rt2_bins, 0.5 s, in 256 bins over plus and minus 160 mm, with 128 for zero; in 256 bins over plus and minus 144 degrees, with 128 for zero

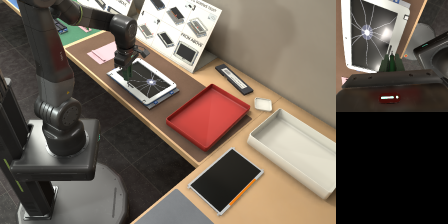R 290 217 83, 2 0 -100, -45 -89 -1, 17. Base. Camera 370 -765 900, 7 69 -72, 100 -4 5

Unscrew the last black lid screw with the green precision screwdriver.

0 128 128 128 128 128 185 237 128 128 128
